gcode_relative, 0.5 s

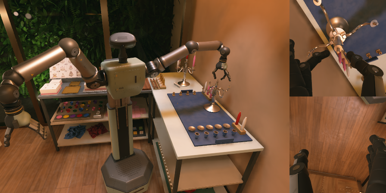R 439 -630 361, 0 0 -100, 0 100 0, 126, tips 0 -75 145, 23 74 147, 0 74 147, -23 74 147. L 261 816 336, -1 -1 -100, -77 -64 1, 35, tips 0 28 145, 23 -91 138, 0 -25 146, -23 -91 138. Base. Camera 1221 -414 914, -78 40 -48, 45 89 1

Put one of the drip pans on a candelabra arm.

T1 G91 G1 X0.6 Y-0.8 Z-0.6
T2 G91 G1 X37.7 Y-62.7 Z-6.3 A0.3 B-0.2 C13.0 S65.3
T2 M100 (thumb) 0.0 13.7 0.1
T2 M100 (index) 0.0 -6.9 -5.7
T2 M100 (middle) 0.0 -15.7 0.2
T2 M100 (ring) 0.0 -7.2 -4.7
